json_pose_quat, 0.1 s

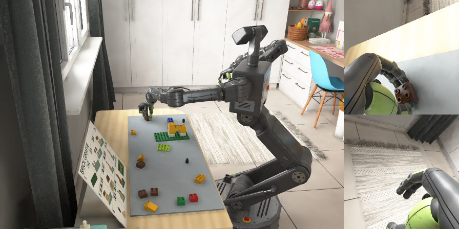R 301 -557 90, 0 2 -100, 97 -24 -1, 50, tips 15 14 124, 24 79 125, 6 79 126, -10 40 66, -21 39 60. L 612 107 27, -1 1 -100, -84 54 1, 29, tips 15 -24 125, 24 -68 126, 6 -69 126, -10 -40 66, -21 -39 59. Base. Camera -280 1856 911, 35 -84 -40, -92 -39 1
{"right": {"position": [0.301, -0.557, 0.090], "rotation": [0.009, -0.788, -0.615, -0.006], "gripper": 0.050, "thumb": [0.015, 0.014, 0.124], "index": [0.024, 0.079, 0.125], "middle": [0.006, 0.079, 0.126], "ring": [-0.010, 0.040, 0.066], "little": [-0.021, 0.039, 0.060]}, "left": {"position": [0.612, 0.107, 0.027], "rotation": [0.003, 0.481, -0.877, -0.006], "gripper": 0.029, "thumb": [0.015, -0.024, 0.125], "index": [0.024, -0.068, 0.126], "middle": [0.006, -0.069, 0.126], "ring": [-0.010, -0.040, 0.066], "little": [-0.021, -0.039, 0.059]}, "base": [0.000, 0.000, 0.000]}

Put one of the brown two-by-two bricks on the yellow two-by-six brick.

{"right": {"gripper": 0.049, "thumb": [0.015, 0.015, 0.124]}, "left": {"position": [0.612, 0.107, 0.034], "gripper": 0.013, "thumb": [0.016, -0.038, 0.121], "index": [0.023, -0.061, 0.124], "middle": [0.006, -0.062, 0.124], "ring": [-0.010, -0.041, 0.065]}}
